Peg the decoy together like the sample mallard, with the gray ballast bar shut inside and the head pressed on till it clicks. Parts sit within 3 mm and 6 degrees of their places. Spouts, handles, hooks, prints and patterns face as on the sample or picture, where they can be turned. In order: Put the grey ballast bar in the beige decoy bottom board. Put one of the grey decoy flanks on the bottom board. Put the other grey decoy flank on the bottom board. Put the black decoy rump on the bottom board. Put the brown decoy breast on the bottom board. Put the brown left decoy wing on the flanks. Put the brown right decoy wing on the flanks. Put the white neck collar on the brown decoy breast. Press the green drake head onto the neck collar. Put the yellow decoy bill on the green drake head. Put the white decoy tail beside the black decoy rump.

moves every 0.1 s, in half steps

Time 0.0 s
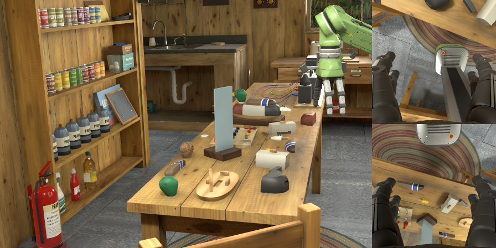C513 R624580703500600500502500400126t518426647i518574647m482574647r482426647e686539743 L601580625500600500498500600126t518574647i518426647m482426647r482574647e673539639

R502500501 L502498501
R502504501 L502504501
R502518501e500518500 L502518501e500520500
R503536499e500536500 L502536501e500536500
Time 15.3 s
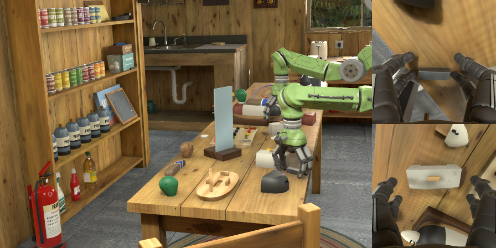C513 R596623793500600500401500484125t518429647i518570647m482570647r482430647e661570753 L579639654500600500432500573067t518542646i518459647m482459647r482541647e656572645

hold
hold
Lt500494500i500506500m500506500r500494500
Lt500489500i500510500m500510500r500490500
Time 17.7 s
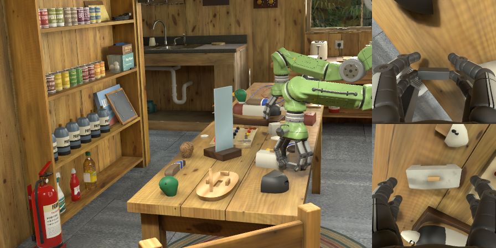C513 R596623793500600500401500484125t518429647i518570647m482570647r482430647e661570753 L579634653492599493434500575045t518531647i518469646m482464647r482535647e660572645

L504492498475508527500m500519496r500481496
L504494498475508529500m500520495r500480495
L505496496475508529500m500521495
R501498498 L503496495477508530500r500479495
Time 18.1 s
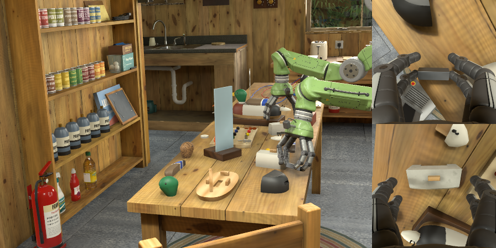C513 R596623793500600500401500484125t518429647i518570647m482570647r482430647e661570753 L579633652471593477438500578045t518531647i518469646m482465647r482535647e670576645

L503496495476510532500m500522495r500478495
L503496495476510532500m500523494r500477494
L505498496476510532500m500524494
L503498495478508533500r500476494
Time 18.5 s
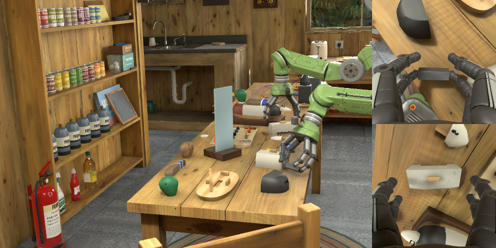C513 R596623793500600500401500484125t518429647i518570647m482570647r482430647e661570753 L579632651448578464444501583045t518531647i518469646m482465647r482535647e681578643

L503498495478508533500m500525493r500475493
L503498495479508534500m500526493
L504498493480510533500r500474493
L504498493479510534500m500527492
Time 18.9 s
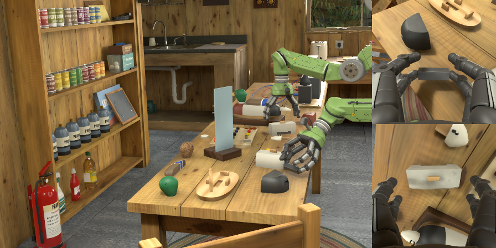C513 R596623793500600500401500484125t518429647i518570647m482570647r482430647e661570753 L578631650429557458449500586045t518531647i518469646m482465647r482535647e688580639

L503498495479510534500m500528492r500473492
L503502495482508534500r500472492
L503504495483508532500m500529492
L502510497487506527500m500530491r500471491
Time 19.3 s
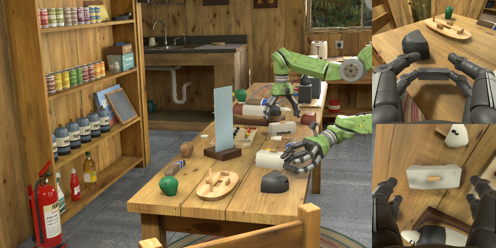C513 R596623793500600500401500484125t518429647i518570647m482570647r482430647e661570753 L578631649416533457454500589045t518531647i518469646m482465647r482535647e691582637

L502518497490504518500r500470491
L502520497496502509500m500531491
L504518498m500532490r500469490
L503512499r500468490
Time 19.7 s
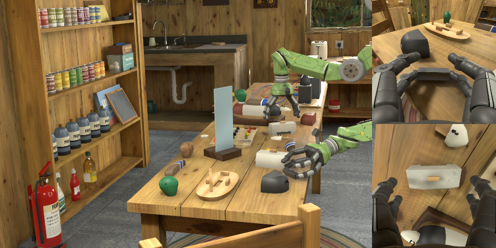C513 R596623793500600500401500484125t518429647i518570647m482570647r482430647e661570753 L578635649414526457456500590045t518531647i518469646m482465647r482535647e689583638

Lm500533490
Lr500467489
Lm500534489
Lm500535489r500466488
Lr500465488
Lm500536488
Lm500537488r500464488
Lm500537487r500464487
Lm500538487r500463487
hold
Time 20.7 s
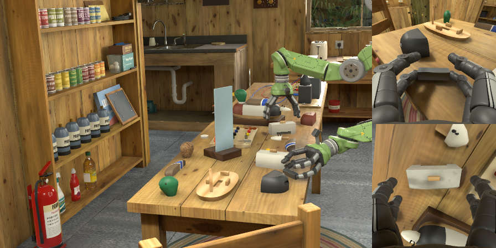C513 R596623793500600500401500484125t518429647i518570647m482570647r482430647e661570753 L578636649414526457455500590045t518531647i518469646m482465647r482535647e689583638

Lm500539486r500462486
Lm500540486
hold
Lm500541485r500461486
hold
Lr500460485
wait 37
Lt500506500i500494500m500536487r500464487
Lt500511500i500489500m500530490r500470490
Lt500511500i500489500m500529491r500472491
Lm500527491r500473491
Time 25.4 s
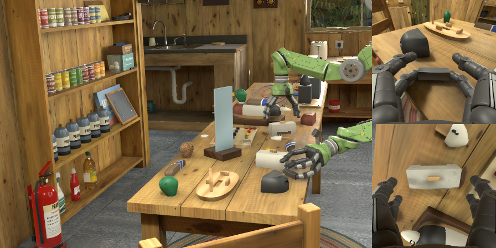C513 R596623793500600500401500484125t518429647i518570647m482570647r482430647e661570753 L578636649414526457455500590063t518540647i518461646m482465646r482535647e689583638

L501500498t500502500m500526492r500474492
Lm500524493r500475493
Lm500523493r500477493
Lm500522494r500478494
Lm500520495r500479495
Lm500519495r500480495
Lm500518496r500482496
Lm500516497r500483496
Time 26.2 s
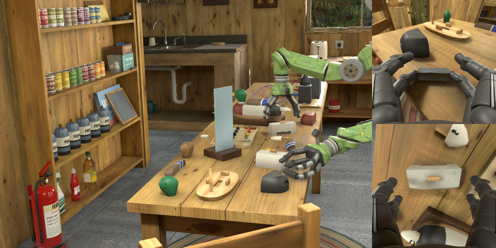C513 R596623793500600500401500484125t518429647i518570647m482570647r482430647e661570753 L578636649414526457455500590068t518542647i518458646m482465646r482535646e689583638

Lm500515497r500484497
Lm500514498r500486497
Lm500512498r500487498
Lm500511499r500488498
Lm500510499r500489499
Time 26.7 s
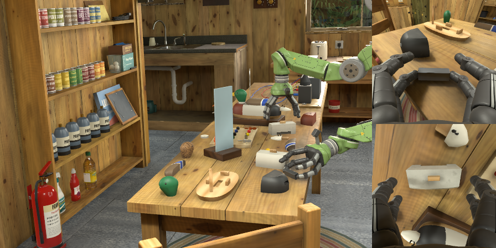C513 R596623793500600500401500484125t518429647i518570647m482570647r482430647e661570753 L578636649414526457455500590068t518542647i518458646m482465646r482536646e689583638

Lm500508499r500491499
Lm500507499r500492499
Lm500506499r500493499
Lm500505500r500494500
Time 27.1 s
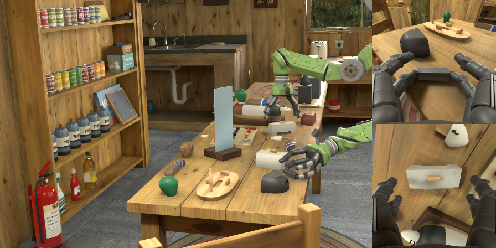C513 R596623793500600500401500484125t518429647i518570647m482570647r482430647e661570753 L578636649414526457455500590068t518542647i518458646m482464646r482536646e689583638

Lm500504500r500496500
Lm500503500r500497500
Lm500502500r500498500
Lm500501500r500499500
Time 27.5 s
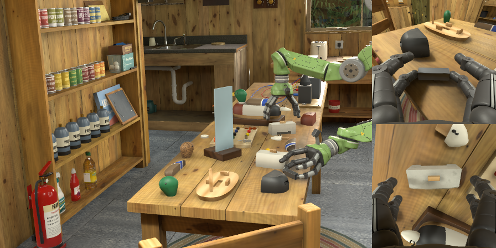C513 R596623793500600500401500484125t518429647i518570647m482570647r482430647e661570753 L578636649414526457455500590068t518542647i518458646m482463646r482536646e689583638

Lm500499500r500501500
Lm500499500r500501500
Lm500498500r500502500
Lm500497500r500503500
Lm500496500r500504500
Lr500504500
hold
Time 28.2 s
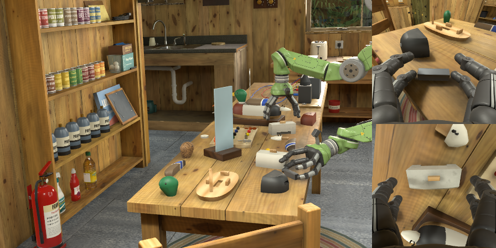C513 R596623793500600500401500484125t518429647i518570647m482570647r482430647e661570753 L578636649414526457455500590068t518542647i518458646m482459646r482541646e689583638

L501498498
L501492498m500499500
L501482498
L503466499
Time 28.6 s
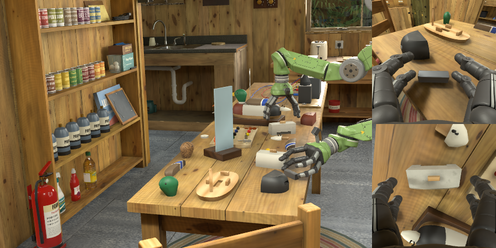C513 R596623793500600500401500484125t518429647i518570647m482570647r482430647e661570753 L578633649414526457455500590068t518542647i518458646m482458646r482542646e690583637

L503454499500498500500
L501448498502494497500
L499454497507484490500
L497470501513472480500
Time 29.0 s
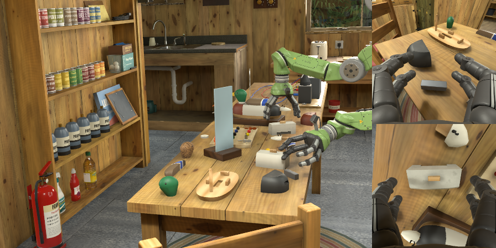C513 R596623793500600500401500484125t518429647i518570647m482570647r482430647e661570753 L578624648419532451448500586068t518542647i518458646m482458646r482542646e691581637

L498484503518462473500t500495500i500505500m500505500r500495500
L498490503523456470500t500490500i500510500m500510500r500490500
L496492502527452470500t500488500i500512500m500512500r500488500
L496494502531450472500t500488500i500512500m500512500r500488500
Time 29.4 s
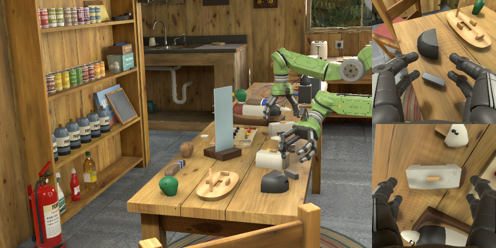C513 R596623793500600500401500484125t518429647i518570647m482570647r482430647e661570753 L578623649442553439427500569052t518534647i518466646m482466646r482534646e678580645

L496494499533450476500t500497500i500504500m500504500r500496500
L497492498534452477500t500484496i500523494m500523494r500477494
L498492496537452481500t500497500i500503500m500503500r500497500
L498494496537452484500t500489497i500514496m500515496r500485496
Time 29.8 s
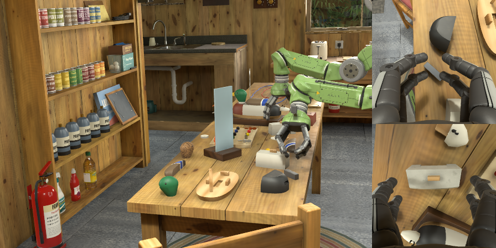C513 R596623793500600500401500484125t518429647i518570647m482570647r482430647e661570753 L578622649478578442406500535025t518521645i518480645m482480645r482519645e663575652

L496494495537452489500t500505502i500493503m500493503r500507503
L497494493539452492500
L499496494539452495500
L500496493540454498500
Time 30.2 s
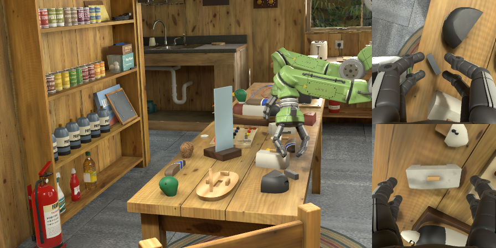C513 R596623793500600500401500484125t518429647i518570647m482570647r482430647e661570753 L578622649500593462400500501033t518525647i518476647m482476647r482524647e653571651

L500496493539454502500i500499500m500499500r500501500
L502496494539452507500
L502502494538454508500
L502516494534460511500
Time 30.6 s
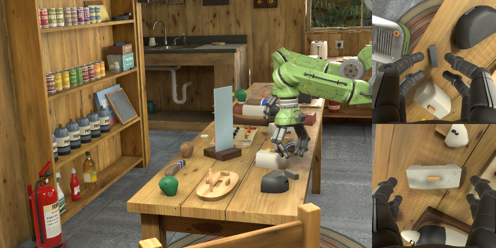C513 R596623793500600500401500484125t518429647i518570647m482570647r482430647e661570753 L578623648503599490405500467034t518525647i518475647m482475647r482525647e651572646

L503522495525468510500
L504522498516482506500
L501516498507492504500
hold
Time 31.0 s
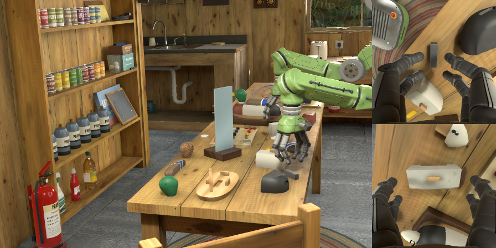C513 R596623793500600500401500484125t518429647i518570647m482570647r482430647e661570753 L578627648500600500410500456034t518525647i518475647m482475647r482525647e654575643

L503500499500500500500
L503498499
hold
L503502499
L503506499
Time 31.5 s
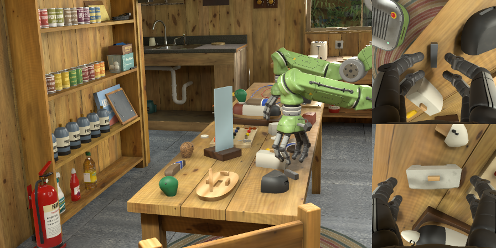C513 R596623793500600500401500484125t518429647i518570647m482570647r482430647e661570753 L578627648500600500410500456034t518525647i518475647m482475647r482525647e654575643

L503514499
L502528501
L503538499
L503542499
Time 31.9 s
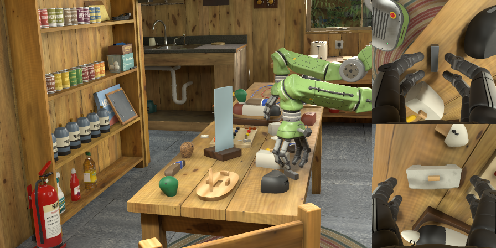C513 R596623793500600500401500484125t518429647i518570647m482570647r482430647e661570753 L578633649500600500410500456034t518525647i518475647m482475647r482525647e655576643

L501536498
L501522498
L503508499
hold
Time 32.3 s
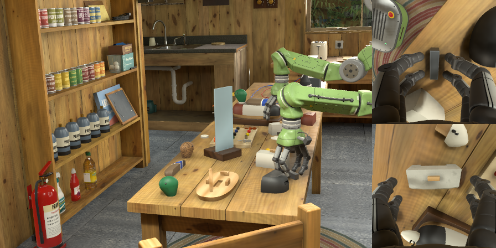C513 R596623793500600500401500484125t518429647i518570647m482570647r482430647e661570753 L578638649500600500410500456034t518525647i518475647m482475647r482525647e655577643

hold
Lt500498500i500502500m500502500r500498500
L501500498t500495500i500505500m500505500r500495500
Lt500495500i500505500m500505500r500495500
Lt500495500i500505500m500505500r500495500
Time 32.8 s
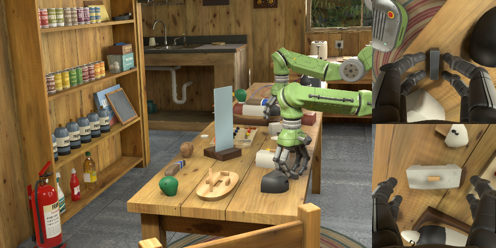C513 R596623793500600500401500484125t518429647i518570647m482570647r482430647e661570753 L578638649500600500410500456026t518521647i518479647m482479647r482521647e655577643

Lt500495500i500505500m500505500r500494500
Lt500495500i500505500m500505500r500495500
Lt500495500i500505500m500505500r500494500
Lt500495500i500505500m500505500r500494500
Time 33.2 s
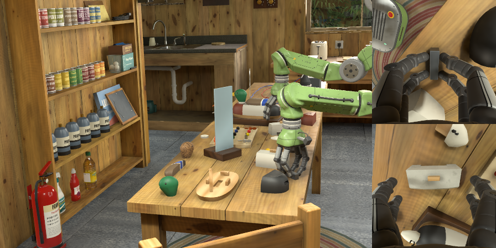C513 R596623793500600500401500484125t518429647i518570647m482570647r482430647e661570753 L578638649500600500410500456015t518515647i518484647m482484647r482516647e655577643

Lt500499500i500505500m500506500r500494500
Lt500495498i500508497m500508497r500492497
Lt500479489i500530483m500530483r500470483
Lt500465477i500545465m500546464r500454464
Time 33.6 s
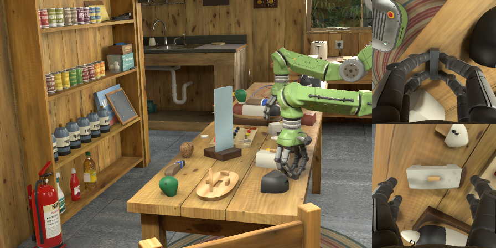C513 R596623793500600500401500484125t518429647i518570647m482570647r482430647e661570753 L578638649500600500410500456011t518514647i518487646m482487647r482513647e655577643

Lt500461472i500550457m500551456r500449455
Li500549458m500550457
Lr500450457
Lt500463474
hold
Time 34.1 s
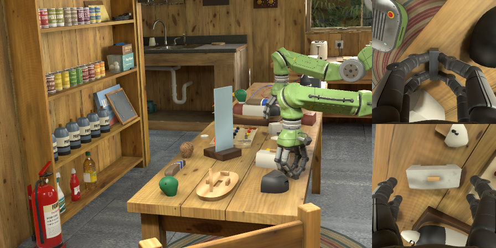C513 R596623793500600500401500484125t518429647i518570647m482570647r482430647e661570753 L578638649500600500410500456009t518512645i518487646m482487646r482512646e655577643

Ri500501500m500501500
R503496499 L503494499
R501492498 L503490499
R501490498 L501480498
R501490498 L501468498
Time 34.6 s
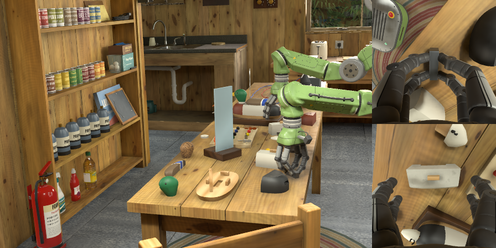C513 R596622793500600500401500484126t518429647i518571647m482571647r482430647e661569753 L578636649500600500410500456009t518512645i518487646m482487646r482512646e655577643

R503492499 L501454498
L503446499
L502456501
L502476501
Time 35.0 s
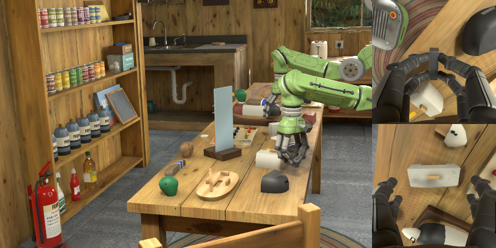C513 R596621793500600500401500484126t518429647i518571647m482571647r482430647e661569753 L578627649500600500410500456009t518512645i518487646m482487646r482512646e655575643

L501490498
L501494498
hold
hold
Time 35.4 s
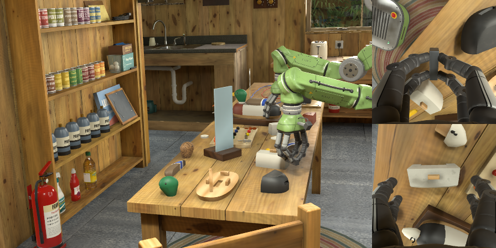C513 R596621793500600500401500484126t518429647i518571647m482571647r482430647e661569753 L578626649500600500410500456009t518512645i518487646m482487646r482512646e654575643

R503502499500502500500
R503510499
R501524498
R502538497499500502500
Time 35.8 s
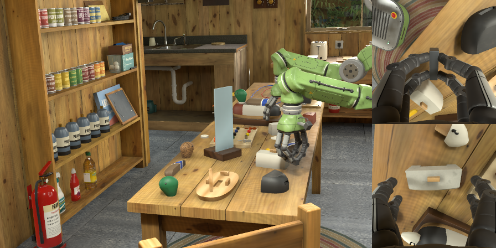C513 R596625793500600500401500485126t518429647i518571647m482571647r482430647e661570753 L578626649500600500410500456009t518512645i518487646m482487646r482512646e654575643

R501550498
R503556499
R503546499
R503530499
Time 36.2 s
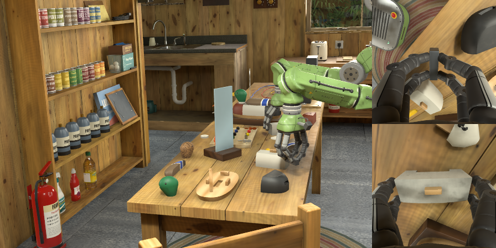C513 R596636793500600499401500485126t518429647i518571647m482571647r482430647e661573753 L578626649500600500410500456009t518512645i518487646m482487646r482512646e654575643

R503514499
R503504499
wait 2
Rt500503500i500498500m500498500r500502500
Rt500508500i500492500m500492500r500507500
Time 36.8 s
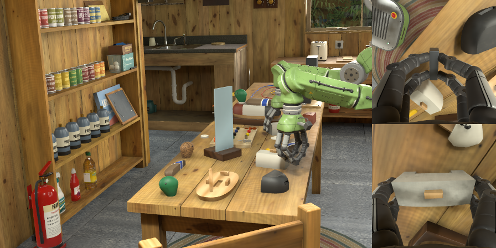C513 R596637793500600500401500485122t518431647i518569647m482569647r482431647e662574753 L578626649500600500410500456009t518512645i518487646m482487646r482512646e654575643

Rt500511500i500489500m500489500r500511500
Rt500510499i500489499m500489499r500510499
Rt500507499i500497499m500497499r500503499
Rt500502502i500489502m500489502r500511502
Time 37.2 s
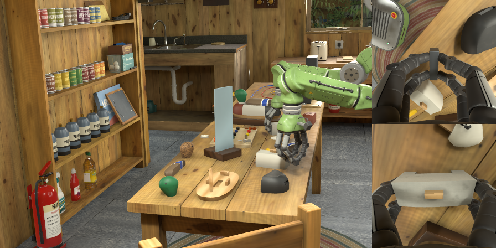C513 R596637793500600500401500485106t518440646i518562646m482562646r482439646e662574753 L578626649500600500410500456009t518512645i518487646m482487646r482512646e654575643

Rt500521503i500460500m500460500r500539500
Rt500541499i500435489m500435489r500563489
Rt500548496i500430483m500430483r500571483
Ri500431483
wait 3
R501494498 L501490498
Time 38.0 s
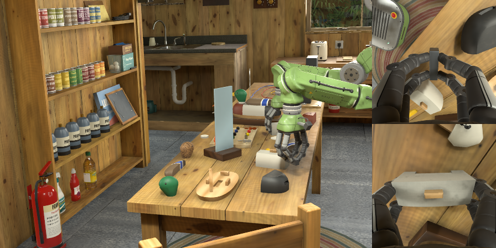C513 R596637793500600500401500485102t518440648i518559647m482559647r482441647e662574753 L578626649500600500410500456009t518512645i518487646m482487646r482512646e654575643

R501490498 L501480498
R500476493500498500500 L503462499
R496462481500494500500 L503450499
R488440453500484500500 L503456499
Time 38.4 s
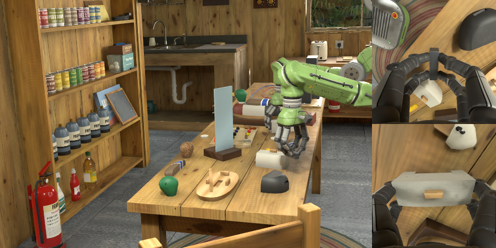C513 R595633792500600500401500483102t518440648i518559647m482559647r482441647e662573752 L578619649500600500410500456009t518512645i518487646m482487646r482512646e654573643

R478426425500474500500 L501472498
R472424402500466500500
R468434387500462500500 L502496497
R464458382500460500500
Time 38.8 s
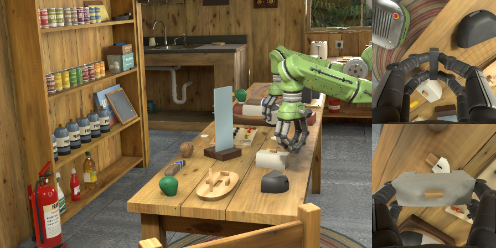C513 R589618773499600500408500461102t518440648i518559647m482559647r482441647e662569747 L578616649500600500410500456009t518512645i518487646m482487646r482512646e653572643

R462480381498458499500
R465494380498458499500
R464496382498458499500
R466498383498458499500e469488472
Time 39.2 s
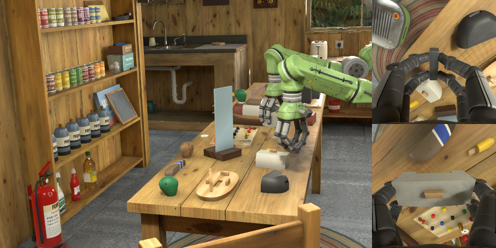C513 R581616748500600501424501436102t518441648i518559647m482559647r482441647e657568742 L578616648500600500410500456009t518512645i518487646m482487646r482512646e653572643

R465498380499458502500e465488469
R465498380499458502500e462488467
R467498381497458501500e455486463
R467498391497462501500
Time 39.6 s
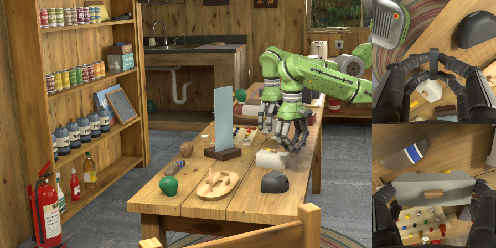C513 R574616723500600501446501416102t518441648i518559647m482559647r482441647e649565735 L578616648500600500410500456009t518512645i518487646m482487646r482512646e653572643

R472498402497466501500
R479498431499476502500
R489498459499486502500
R497498483499494502500
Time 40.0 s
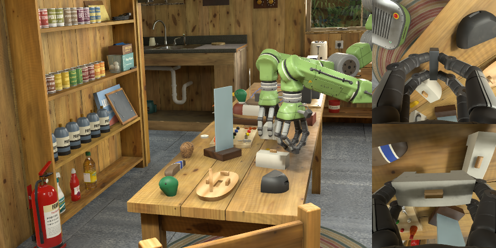C513 R569616708501600501463501407102t518441648i518559647m482559647r482441647e642562729 L578616648500600500410500456009t518512645i518487646m482487646r482512646e653572643

hold
hold
hold
hold
